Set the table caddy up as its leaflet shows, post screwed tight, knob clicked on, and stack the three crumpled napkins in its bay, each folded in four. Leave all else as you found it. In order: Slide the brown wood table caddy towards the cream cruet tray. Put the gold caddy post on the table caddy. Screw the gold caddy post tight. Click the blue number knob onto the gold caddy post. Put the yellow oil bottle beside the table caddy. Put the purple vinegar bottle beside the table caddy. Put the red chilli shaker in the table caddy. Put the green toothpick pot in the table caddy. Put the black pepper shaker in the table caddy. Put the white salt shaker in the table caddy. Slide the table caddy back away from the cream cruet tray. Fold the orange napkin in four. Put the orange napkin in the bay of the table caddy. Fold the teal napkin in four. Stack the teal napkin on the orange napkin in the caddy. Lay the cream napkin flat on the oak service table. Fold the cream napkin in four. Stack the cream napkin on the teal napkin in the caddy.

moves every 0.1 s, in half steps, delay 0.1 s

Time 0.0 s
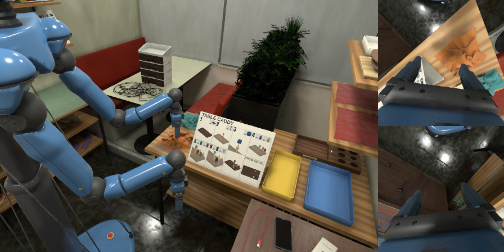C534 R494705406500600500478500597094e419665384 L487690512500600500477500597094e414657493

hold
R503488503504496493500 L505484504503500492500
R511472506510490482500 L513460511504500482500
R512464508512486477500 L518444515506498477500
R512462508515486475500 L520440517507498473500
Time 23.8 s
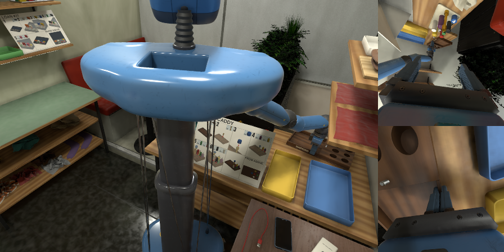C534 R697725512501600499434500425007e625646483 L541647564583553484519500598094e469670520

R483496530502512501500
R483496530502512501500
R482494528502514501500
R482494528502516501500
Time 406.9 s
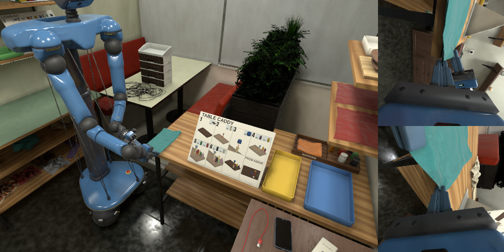C534 R460728507554557562537418543003e362684514 L436728515580542456536409480002e380693619

R499482502491498508500 L503476505475488511500
R501476503489498507500 L504470508471486511500
R503472503487496506500 L504470508471488511500
R502472507485498506500 L504474508471488511500
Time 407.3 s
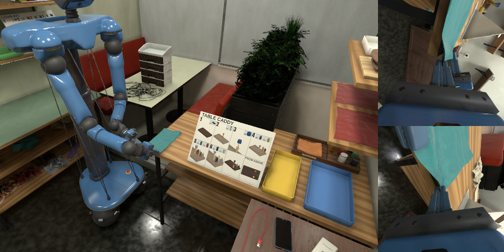C534 R460725507551562560539421548002e362684514 L437724516580540456543410496002e380693621

R505474510485498506500 L502478507472488509500
R506476513487498508500 L504478508472488509500
R508476513487498508500 L506478508471488511500
R508478513485498506500 L505482510471488511500
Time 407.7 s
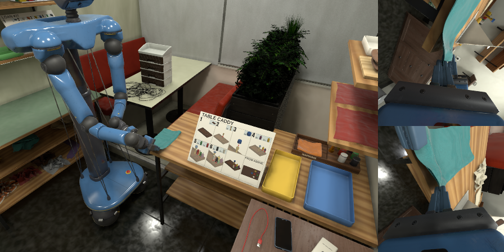C534 R461718509546572553543430558002e364683517 L438718518581536455550416523002e380693624

R508480513484498505500 L505482510471488511500
R508480513483498507500 L504482512473488512500
R507482511484498505500 L504482512473488512500
R507482511484498505500 L506480513471488511500
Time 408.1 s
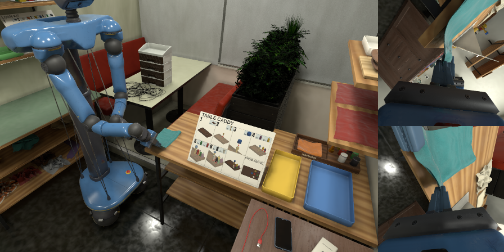C534 R462715512542579545544439566002e366683518 L439715520582534454554427542002e379694626

R507482511484498505500 L506480513471490511500
R507484511484498505500 L506480515470490513500
R507486511484498505500 L506482515470490513500
R507484511484498505500 L508482515471490511500
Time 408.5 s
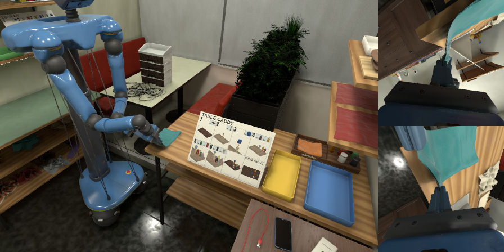C534 R463711515538585535545449573002e369682521 L441711523583531454555443561002e379694629

R507484511484498505500 L507480517471490511500
R507488511482498504500 L509480518471490511500
R507490511481498506500 L509482518470490513500
R507490511484498505500 L508482520470492513500
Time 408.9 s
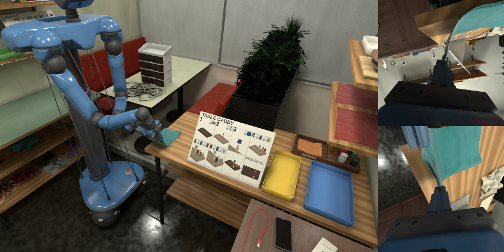C534 R465708517534591523546463581002e373680524 L443706527584528454554467578002e378694633

R505490510485498506500 L509482518473492510500
R502494507491500503500 L505488510485494508500
L501494504495498503500
hold
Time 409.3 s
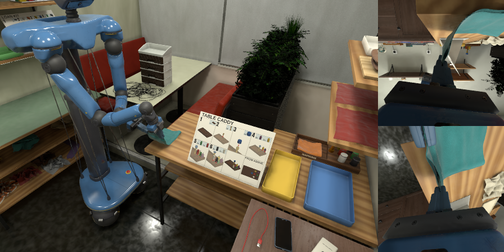C534 R466706519531594515546472584002e375679526 L444703530584526453552483584002e378694635

hold
hold
L500500500 B500503500
R500500500498500499500 B500512500
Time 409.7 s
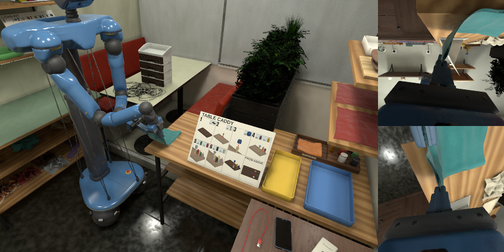C534 R466706519531594515546471584002e375679526 L444703530585526453552483584002e378694635

B500526499
B500539499
R507498511 B500546499
B500547499
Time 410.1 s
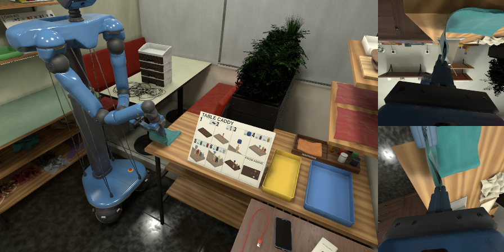C534 R470706526531594515546471584002e379679535 L448703537585526453552482584002e383694644

B500543499
B500533500
B500519500
hold
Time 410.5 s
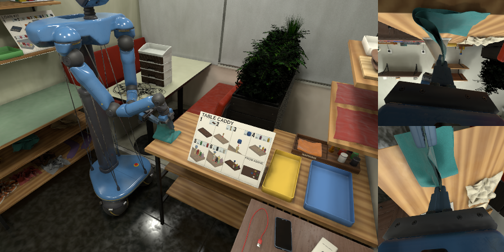C534 R481706546531594514547473584002e390679553 L459703557584526453552484584002e393694662

hold
hold
hold
hold
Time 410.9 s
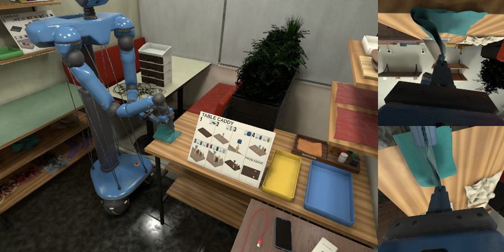C534 R480706544531594515547472584002e389679552 L458703555584526453552483584002e393694661

hold
hold
hold
hold
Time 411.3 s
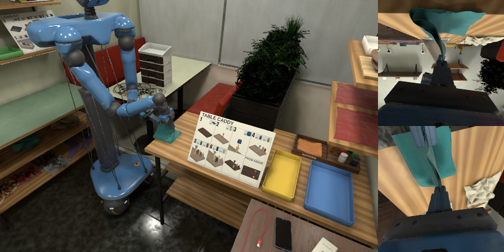C534 R481706546531594514547472584002e389679553 L459703556584526453552483584002e393694661

hold
hold
hold
hold
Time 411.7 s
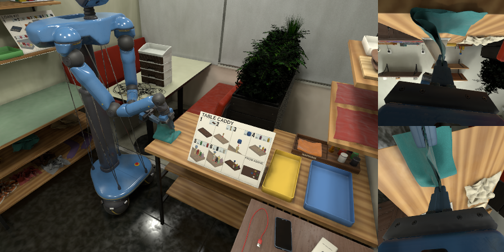C534 R480706545531594514547472584002e389679553 L458703556584526453552483584002e393694661

hold
hold
hold
R499500502 L499500502497500501500
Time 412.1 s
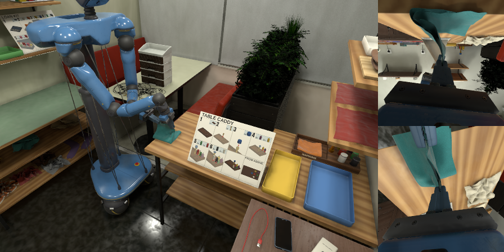C534 R480706545531594514547472584002e389679553 L459703556584526453552483584002e393694661

R504502508494500504500 L504502508489496509500
R506504513487498506500 L506504513478492516500
R508506513485498508500 L508506515473490516500
R508506513485498508500 L508508515473490518500
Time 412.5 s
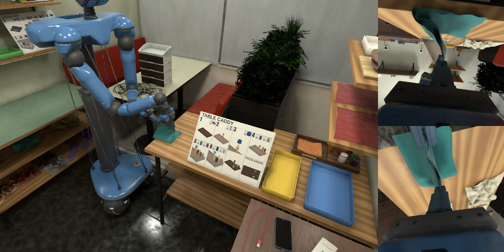C534 R481707546529595510547477585002e391679554 L459704557584527453550494586002e392694662

R508506513487498508500 L508508515473490518500
R506508513487498508500 L506508515473490518500
R506508513485498508500 L506510513473490518500
R506510513485498508500 L506512513473490518500
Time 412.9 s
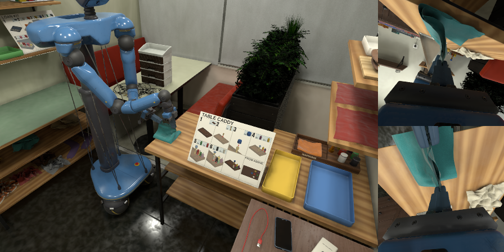C534 R483709549522597500547489588002e394677557 L461705560584528454542519589002e392693665

R506510513487498508500 L506512515473490518500
R505510510487498508500 L506512515473490518500
R505510510485498508500 L506512513473490518500
R505512510485498508500 L506514513475488519500
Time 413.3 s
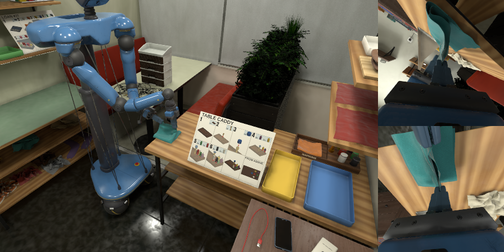C534 R484711552516598490545502589002e398674561 L463708563584530454531542585002e391693667

R505512510487498508500 L506516513475488519500
R505512510487496508500 L506516513475488519500
R506514508487496508500 L506518513475488519500
R506516508487498508500 L506518513473488518500
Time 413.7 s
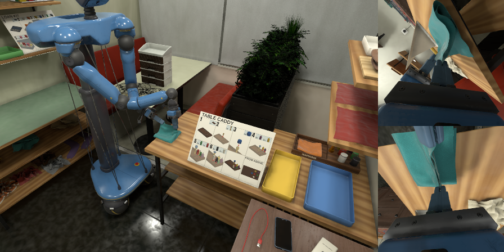C534 R485714554510597480543514589002e401672564 L464712566583533455516562577002e390693668

R506516508489498509500 L506520513473488518500
R504516508489496509500 L505520510475490519500
R504516508487496506500 L503520509475490519500
R502518507487496506500 L505520510475488519500
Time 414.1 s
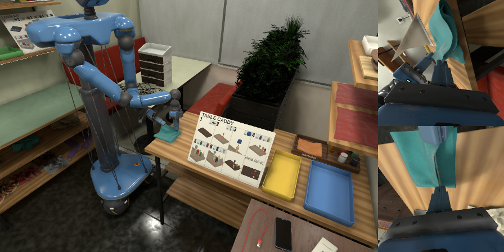C534 R486718556504595469539527588002e405668568 L466717569582536455498579561002e389693670

R504516508487496508500 L505518510475488519500
R504516508487498508500 L505518510475486519500
R504516508487498508500 L505518510475486519500
R504518508487496508500 L504518508475486519500
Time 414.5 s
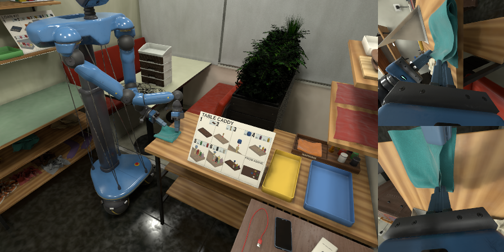C534 R487721557500592461536536586002e408664571 L467720571581539456483587545002e388693670

R504516508487496506500 L504520508475486519500
R503516505489498507500 L503518505477488518500
L501510503485494512500
R499502502
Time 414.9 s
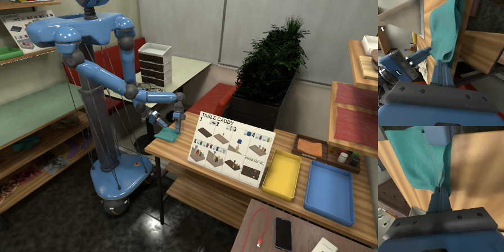C534 R488725559495587452532547582002e414656575 L468725572579542456465591524002e387693670

R497502501500500500500
hold
hold
hold
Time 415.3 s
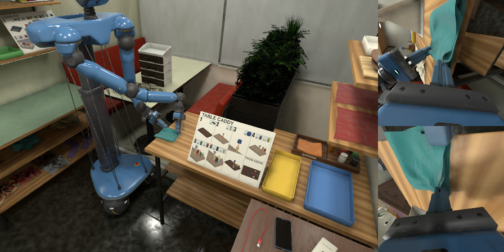C534 R488725559495587451532547582002e414656575 L468725573579542456464590524002e387693670

R500498500502500501514 L500496500500500500512
R502496501 L500494500
R502494501500500500500 L499492502
R501492503 L497492501
R503490505 L494494504
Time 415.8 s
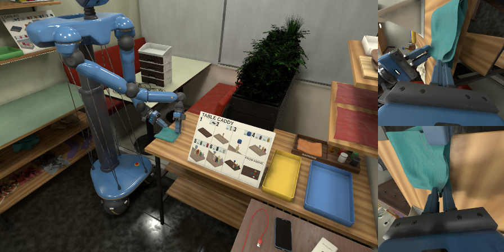C534 R488725559495587452531547582016e414656575 L468724573579543456464590524009e387693671

R504488508500500500504 L489496507
R504482512502500501500 L482498511
R506476515505500497500 L476498515
R505466516510502491500 L470494520
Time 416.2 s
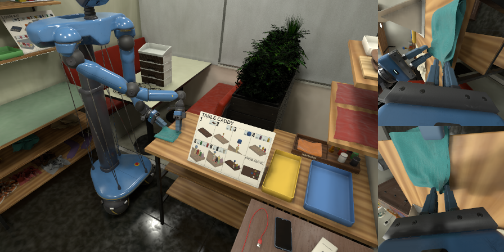C534 R489722561495588452531547583020e415655576 L465723574579543456464590524014e387692673

R501458515515504486506 L466492525503500499506
R499444510521506482500 L464488530510504495500
R494440506521506482500 L468486532516508491500
R493462502513504487500 L483490520511506493500
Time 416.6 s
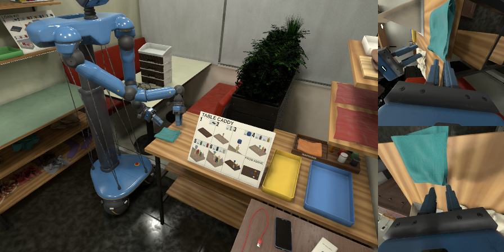C534 R490713564503593463538534586026e409663574 L458722580579543456466590527014e386691680

hold
hold
L500500500500500500500
L500500500
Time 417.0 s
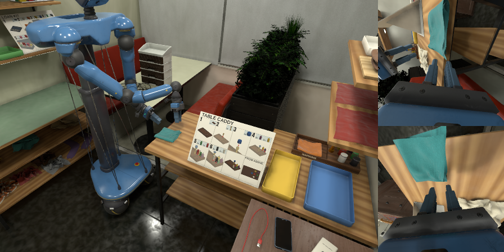C534 R489708564508594468541526587026e406666572 L456720582579542456470590532020e385690684

hold
hold
hold
hold
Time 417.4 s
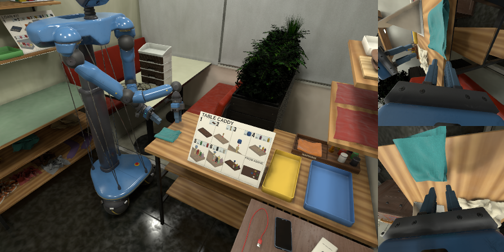C534 R489708564508594468541527587026e406666572 L456720582579542456470590532020e385690684

L507492511513508494500
L512486521525514489500
L513484523530516487500
L514482522530516487500
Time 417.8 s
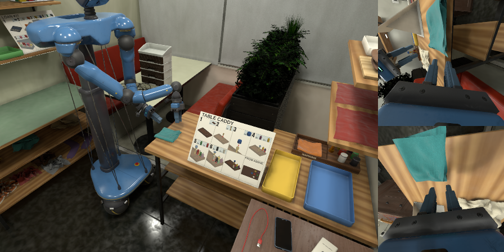C534 R489708564508594468541527587026e406666572 L457719584579543456475587542020e383689685

L515484524530516487500
L518486523530516487500
L516484520530516487500
R498498499 L514484522530516487500
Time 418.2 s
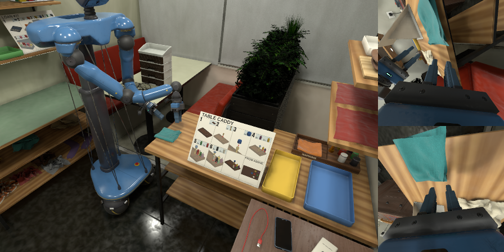C534 R489708564508594468541527587026e406666572 L461715589578546457490577563020e379688686

R482496496503512492500 L516484522529516489500
R467494493505524485500 L516484520529516489500
R459494490506528481500 L514484520530518487500
R459492490506528481504 L515482518528518486500
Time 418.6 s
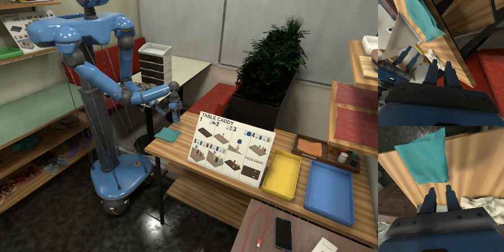C534 R484707563511594469552521583026e400672571 L465712595576549457507559581020e374687685

R461494491506528483500 L517484518528516486500
R465496492504530482510 L517484518530518487500
R469496492504530480500 L518484517529520489500
R473496493504526482506 L516484516527520488500
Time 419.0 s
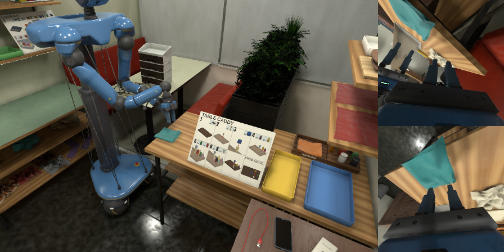C534 R477706562517594470570510571036e392678570 L468709598575550458522541589020e371687683

R477498494499510489500 L516484516529520489500
R480498496493492496506 L516484516528520491500
R485500495489480501500 L516484516527520490500
R487502496486472504506 L516484516527520488500
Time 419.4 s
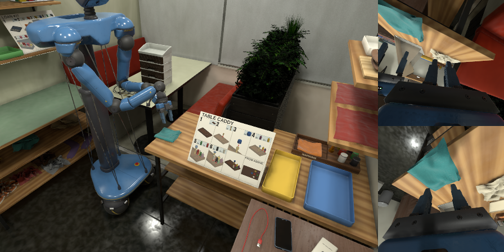C534 R471705560524592468576503565048e385682569 L471705602573554457539519590020e370688678

R487500496485470506500 L518484515529520489500
R486500497485470506506 L518486515528520491500
R488500498485468506500 L516484516528520491500
R488502498484468505500 L516484514527520488500
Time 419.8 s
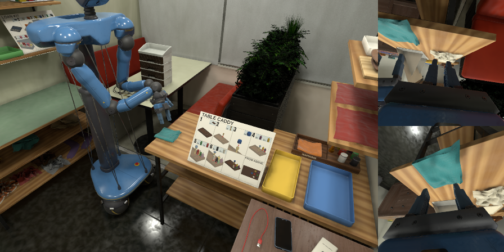C534 R468705559529589464557515581060e378686569 L475701605570558458555494583020e371690672

R488500498484470503500 L516486514527520488500
R488502498486470504500 L516484514528520491500
R490502499485468506500 L516484514528520491500
R492502499485468506500 L517484512527520488500
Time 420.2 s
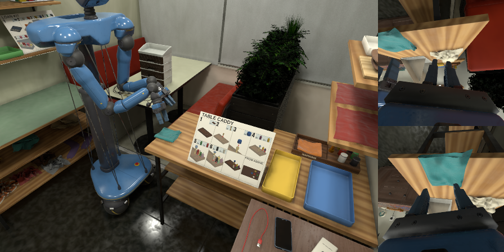C534 R466706559534586462538525589060e374688569 L479698608569560459565475572020e373691669

R494502500486470504500 L515486511527520488500
R491504501486470504500 L515486511528520491500
R491504501484470505500 L516486510528520493500
R493504502484470505500 L516486510526522492500
